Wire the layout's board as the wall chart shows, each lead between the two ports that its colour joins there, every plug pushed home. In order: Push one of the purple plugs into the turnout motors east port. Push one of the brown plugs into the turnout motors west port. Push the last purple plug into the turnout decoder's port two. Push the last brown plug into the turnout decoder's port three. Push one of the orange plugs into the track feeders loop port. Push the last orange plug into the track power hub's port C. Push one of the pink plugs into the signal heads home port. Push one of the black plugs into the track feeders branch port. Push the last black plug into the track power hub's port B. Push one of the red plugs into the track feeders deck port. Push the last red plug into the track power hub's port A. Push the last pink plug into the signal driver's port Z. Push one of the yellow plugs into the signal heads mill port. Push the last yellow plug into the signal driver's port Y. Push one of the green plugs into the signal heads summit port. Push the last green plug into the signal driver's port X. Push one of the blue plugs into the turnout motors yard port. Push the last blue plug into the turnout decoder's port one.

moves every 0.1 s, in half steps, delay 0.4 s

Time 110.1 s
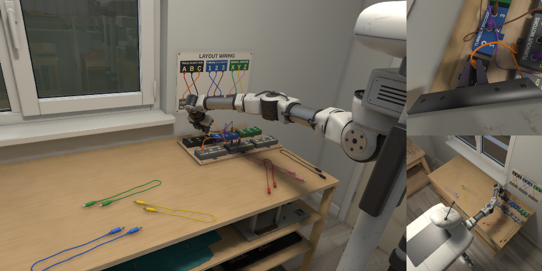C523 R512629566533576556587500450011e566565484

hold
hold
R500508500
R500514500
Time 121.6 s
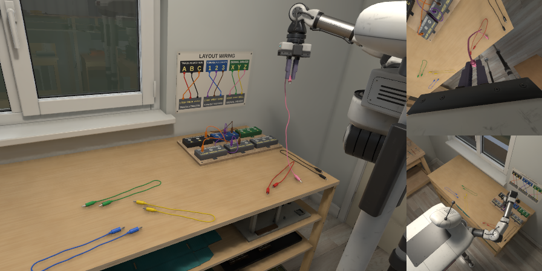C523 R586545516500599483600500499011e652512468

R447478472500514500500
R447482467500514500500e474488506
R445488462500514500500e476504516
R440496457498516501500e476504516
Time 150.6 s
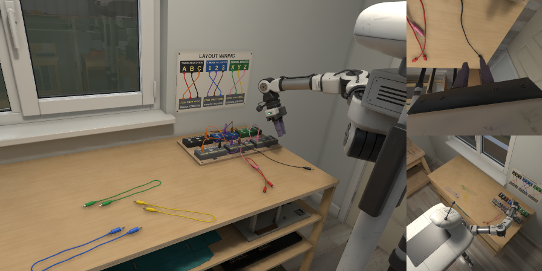C523 R599614536541586471557500582026e635542488

R554530501493468475500
R549540497493472477500
R540552490496480482500e501516502
R533558485498488490500e505520502
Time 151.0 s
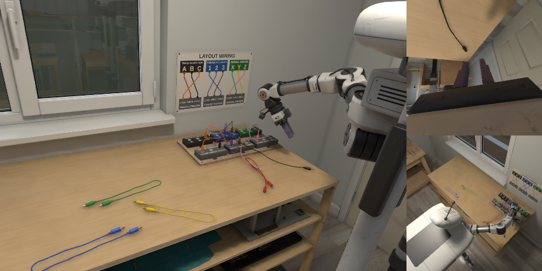C523 R611616538560576475539500592026e632540489

R519554484
R511546486
R505532491
R504516494
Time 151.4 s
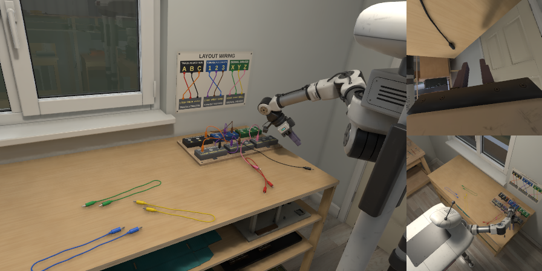C523 R621625537574565483522500598026e632543489

R501506497
hold
hold
hold
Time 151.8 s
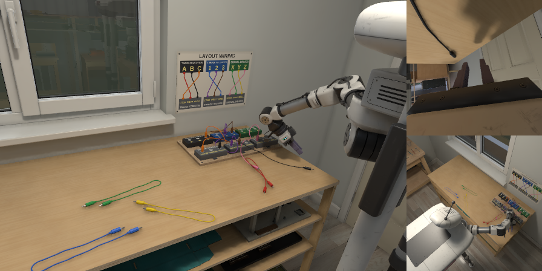C523 R623633534575564484521500598026e633547490

R506502484
R513506465500504500500
R520514444500506500500e533490487
R520522435500510500500
R520532440500510500500
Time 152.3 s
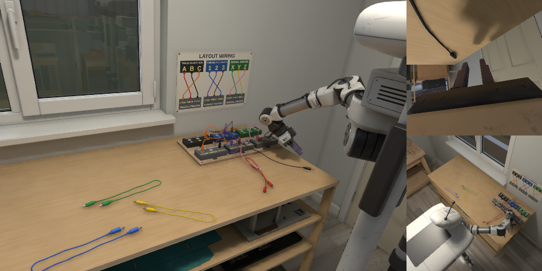C523 R623634534575565484521500598026e633548490

R515538456500510500500
R509538472
R503532488
R500522496500502500500
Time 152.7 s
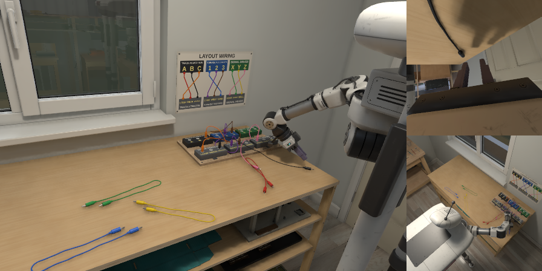C523 R626636524574565482524500597026e639546487

R499514498
hold
R502506499
hold
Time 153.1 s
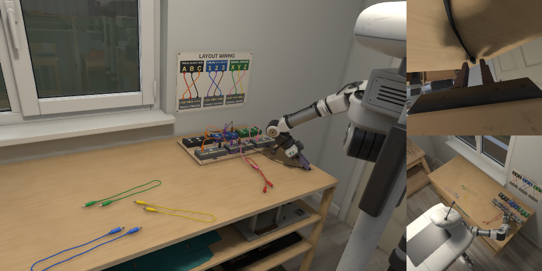C523 R629644518573565479528500596026e642551486

hold
R500504500
R500502500498500501474
R502500499
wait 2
R500500500500500500500
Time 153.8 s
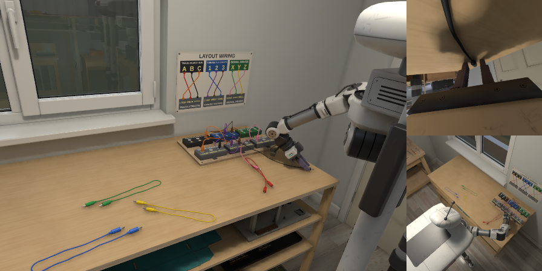C523 R628645517573564478529500596026e642552487

hold
hold
R498490501
R494476501501502502500e501476497
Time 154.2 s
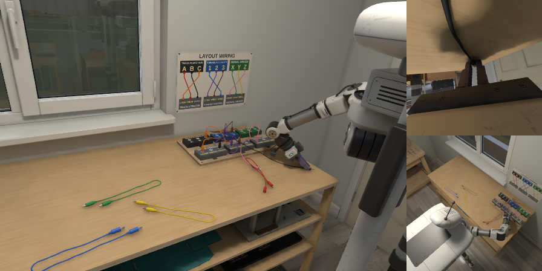C523 R629645517573564477529500596011e642552487

R483460506504510509500
R469450510506518517500
R460450514508524523500
R452454516512528525500
R440458519515530526500
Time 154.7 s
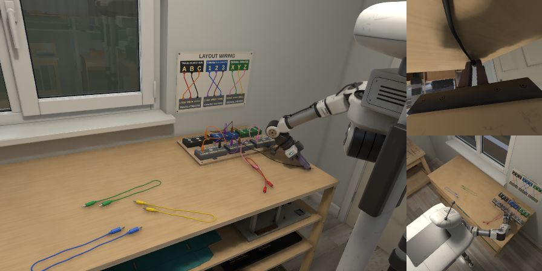C523 R628643518573565477530500596011e642550486

R432460521515530526500e503484496
R425464524515528526500
R418464527516528525500
R410466529517528523500
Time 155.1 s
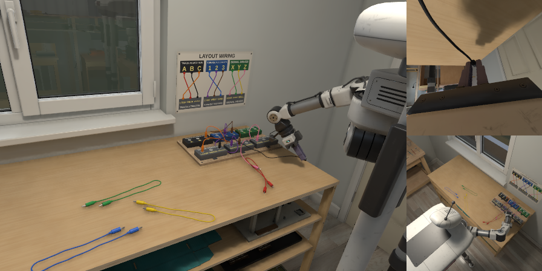C523 R620633520559576472544500590011e645545484

R406468531519530522500e480496509
R403470532521530521500e477490508
R397472535523528520500
R393474535523528520500
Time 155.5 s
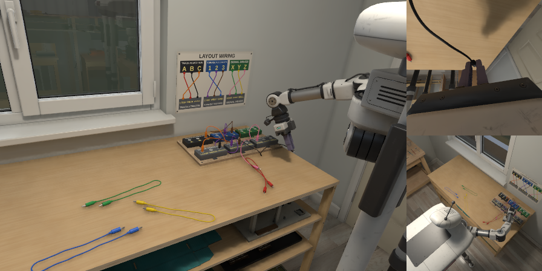C523 R605625525538588471561500579011e645543484

R391478536524528518500
R391480536526528517500e459492512
R389482537526528517500e451490514
R390484538526530514500e447492514
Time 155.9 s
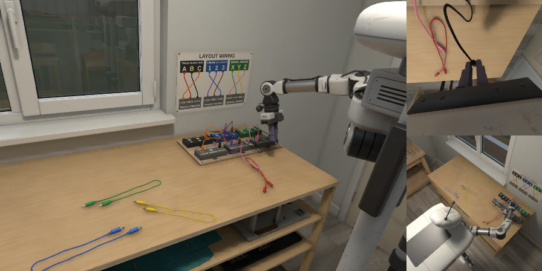C523 R585619531519596478576500565011e640541486

R392488538528530513500e442494514
R392492538529528511500e437494512
R395496536529528511500e433498512
R397498535528528509500e425494509
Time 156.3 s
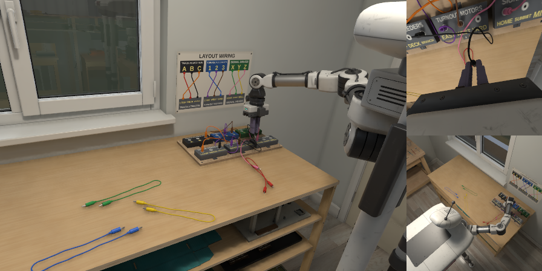C523 R563614539504600493588500548011e631541489

R403504534529528506500
R407506533531530505500
R413512532530530503500
R419514529532528503500
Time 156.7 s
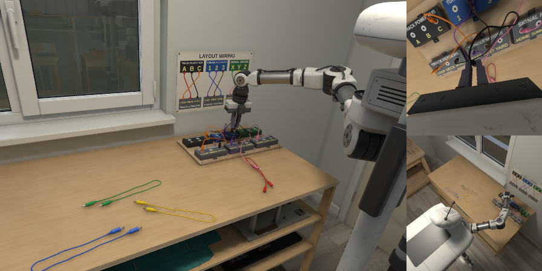C523 R541612546497599512596500529011e618540492

R427518528531528501500
R434524524532528498500e405516487
R442528523531528496500e401522482
R453534518529528495500
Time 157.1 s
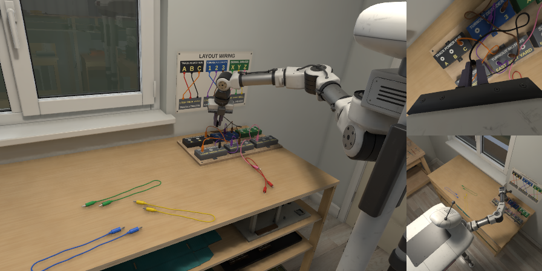C523 R521613553497595532600500508011e601540492

R466536516526526494500
R476536511520518495500
R486534507514510496500
R495526504
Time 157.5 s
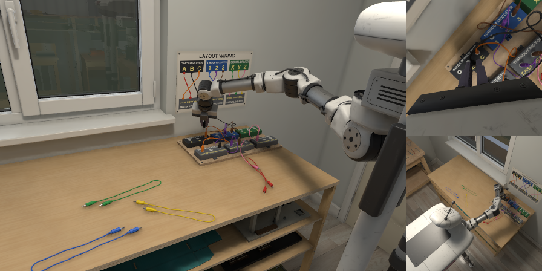C523 R507618558506586551599500488011e582544490

R498518501504502498500
hold
hold
hold
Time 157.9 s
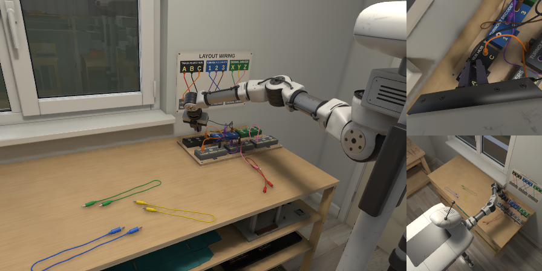C523 R501625560516577561597500475011e569552486

hold
hold
R503510501
R504518503502500499500
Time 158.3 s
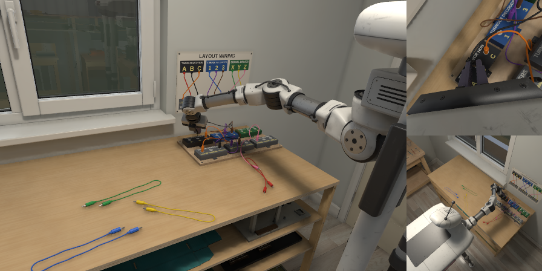C523 R501627560517576562597500474011e568554485

R504520503
R500514500
R500510500
R500508500
hold
R500504500
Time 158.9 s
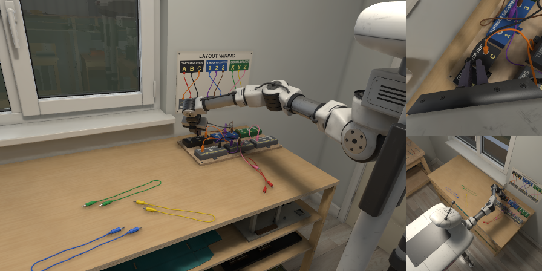C523 R502630561517576563597500474011e568555485

hold
hold
R500508500
R501514502
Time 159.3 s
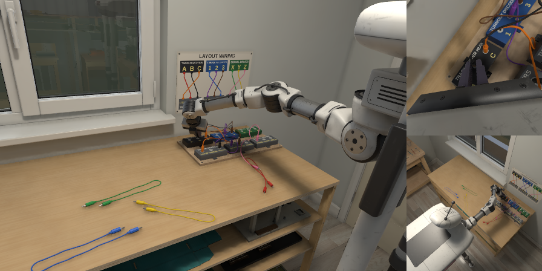C523 R502631561517576563597500474011e567557485

R501518502e496506497
R499522503e491506495
R499522503
R502526504
R502528504
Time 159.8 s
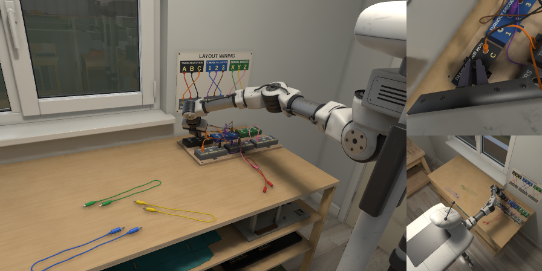C523 R502632560517575563597500474011e567557485

R501522502
R500510500
R500502500
R500498500
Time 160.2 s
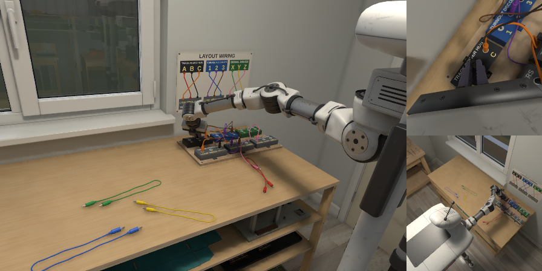C523 R502633561518575564597500474011e566558484

R500496500
hold
hold
R500498500501500502510
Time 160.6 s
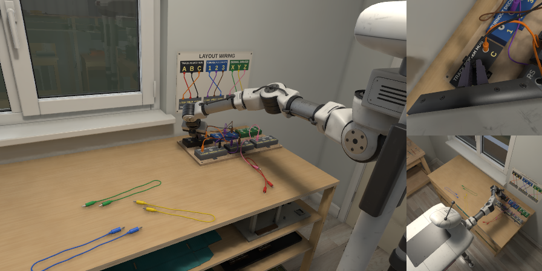C523 R502634561517575564597500474011e566558485

R500500500
hold
R499498498
R497486488
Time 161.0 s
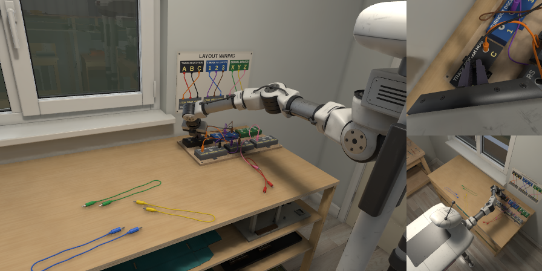C523 R502634561517576563597500474011e567558485

R493470477
R489444457
R485426439e510438502
R486418427496498500500e518428500
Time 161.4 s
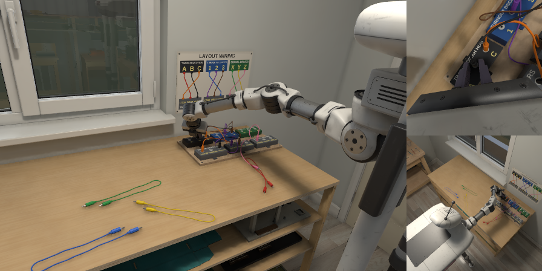C523 R502634560517576563597500474021e567557485

R492422426487496501500e527430501
R502436428478490504500
R512452432468486506500
R523468436463484506500
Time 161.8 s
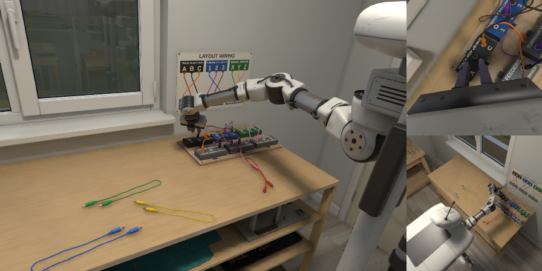C523 R499622551516576563597501474021e569549486

R531478439461484505500
R538488440461482505500e570488513
R545496441460482503500e569494512
R549502444461484503500e567502511
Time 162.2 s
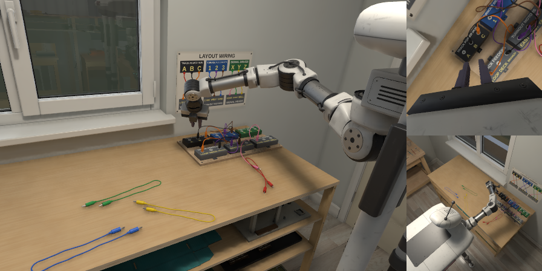C523 R500610536509586551598500482021e578537487

R551508448461484501500
R551510449461482501500
R553510449460482499505
R553510449460484499500
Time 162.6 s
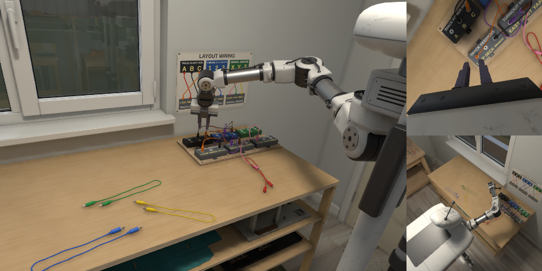C523 R508607524502596527600500494021e592534490

R551510449461484496500e537526505
R551510449460482495500e532524503
R551510449462482494500e526528503
R554510450462482494500e526532503
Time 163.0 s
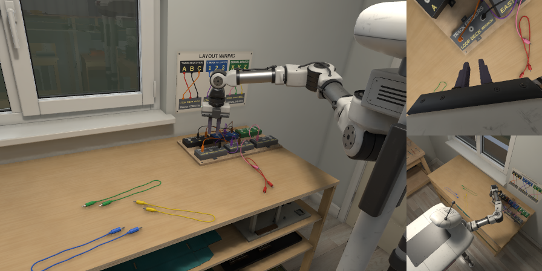C523 R518609514500600501600500506021e604538492

R553510449461484492500e523534502
R552512451461484492500e514530502
R550514452462482489500e513532500
R552518456464482488500
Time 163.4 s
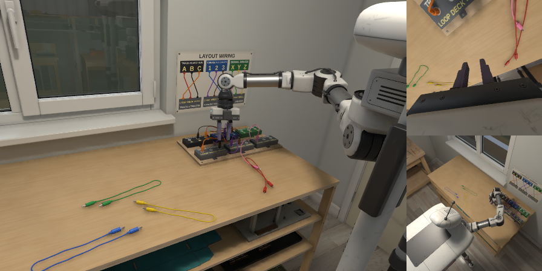C523 R529611504505597475598500518026e612543493

R552522456464482488500
R550530461465484486500
R548538466466484485500
R546552472472486487500e489514501
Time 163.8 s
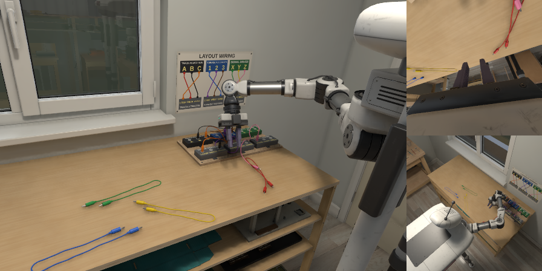C523 R540614493515586452595500530026e616550493

R544560477480490490500e496512500
R536556487489494494500e504518498
R527552492e512528497
R517538499
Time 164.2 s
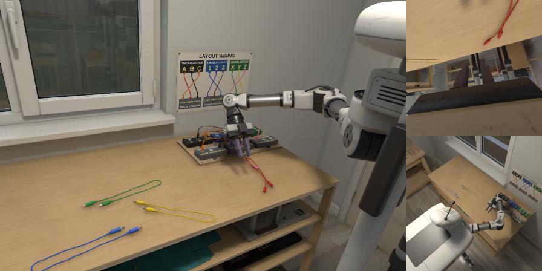C523 R550620486529570435591500541026e616559494

R510524498
hold
hold
hold
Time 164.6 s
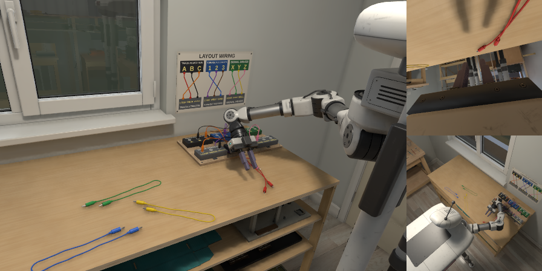C523 R557632483534564431590500544026e616562493

R520504495500502500492
R543508489500504500500
R565512483500506500500
R573518481500508500500
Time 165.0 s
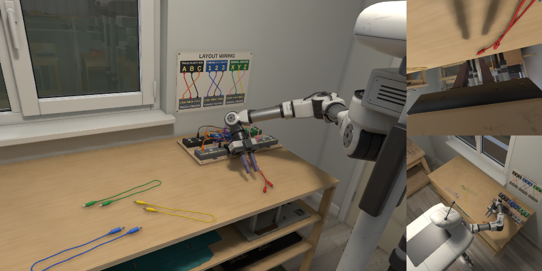C523 R558634483534564431590500544026e617564493

R568528481500510500500e568502481
R559536484500510500500e556504483
R539538488
R522536494500504500500
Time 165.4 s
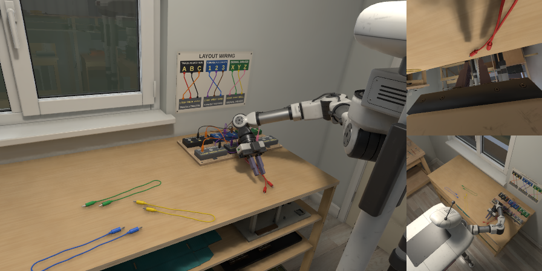C523 R567635480531564430591500541018e625564492

R506526499
R503516501500500500538
R500508500
hold
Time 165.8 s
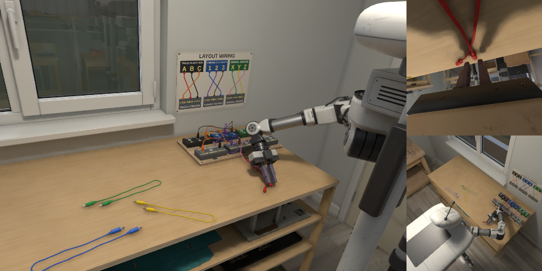C523 R578643477527564429593500536018e637565488

hold
hold
hold
R507504501502500499469
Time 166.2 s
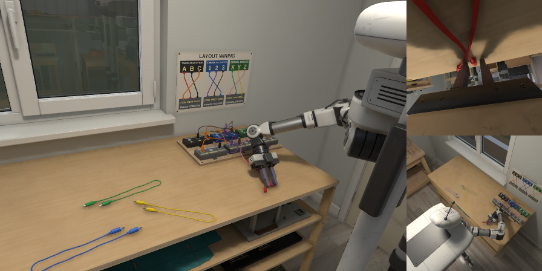C523 R578645477527564428593501536032e637568488

hold
hold
hold
hold
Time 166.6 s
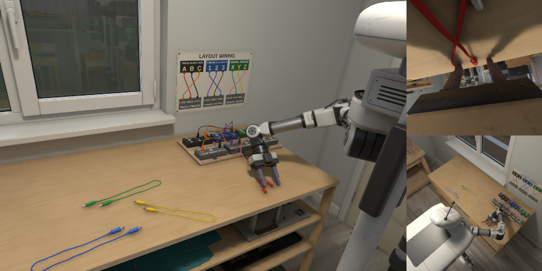C523 R578645477527564428593500535055e637568488

R499504498
hold
hold
hold
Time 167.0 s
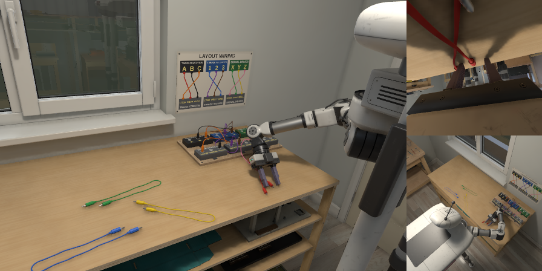C523 R579645478527564429594500535038e637567488

R496500497
R496498497
R495498504
R495498513
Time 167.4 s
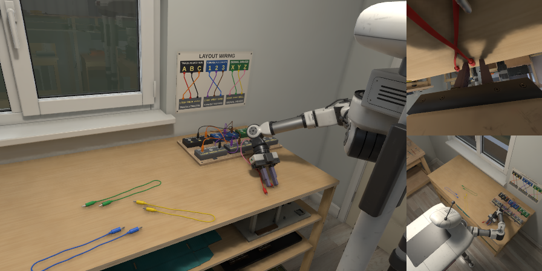C523 R579645478527565429593500535024e637567488

R492500517
R492500517
R496504511
R500508504
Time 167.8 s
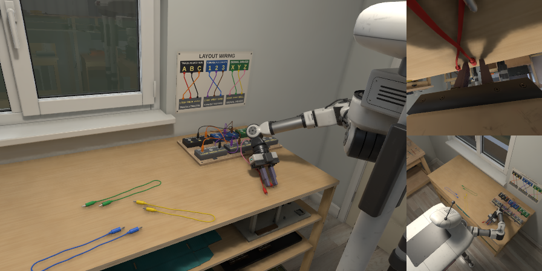C523 R578645478527565429593500535024e637567488

R500508500
hold
hold
R500504500
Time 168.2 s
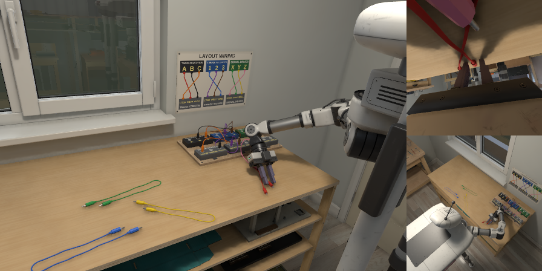C523 R577645481527564429593500535024e635568489

R500502500500500500476
hold
hold
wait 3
R499500498
